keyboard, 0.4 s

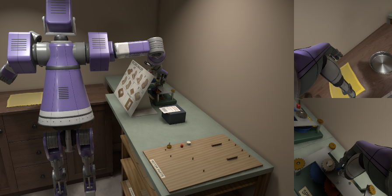R 129 607 1707, -1 100 3, 74 -1 67, 4, tips 14 35 124, 24 53 125, 6 54 125, -10 43 56. L -722 479 1673, 0 100 0, 25 0 -97, 96, tips 15 12 123, 21 -106 124, 4 -106 125, -13 -107 122. Base. Camera 725, 2 39 92, 100 -4 0

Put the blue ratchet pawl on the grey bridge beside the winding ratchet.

R> d1 f1 w1 x4 thumb 1 1 -1
